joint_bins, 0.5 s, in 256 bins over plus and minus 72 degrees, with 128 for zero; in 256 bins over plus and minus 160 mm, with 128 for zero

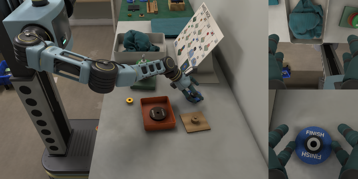R joints 77 22 -97 64 -139 47 -23, 714 -131 30, 71 -1 -71, -1 -100 0, 83, tips 18 -50 131, 19 49 131, -19 42 134, -19 -41 133. L joints 147 33 -127 75 -47 103 -58, 478 233 397, 0 0 -100, 0 -100 0, 112, tips 19 66 131, 19 -66 131, -19 -66 131, -19 66 131. Torso joints 651. Base. Camera 456 -877 716, -3 75 -66, 100 1 -3

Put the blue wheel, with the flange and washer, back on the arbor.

133 132 130 137 131 135 127 188 128 128 128 128 128 128 128 128 128 128 128 128 128 128 128 129 128 128 128 255 128 128 128 128 128 128 128 128 128 128 128 128 128 128 128 128
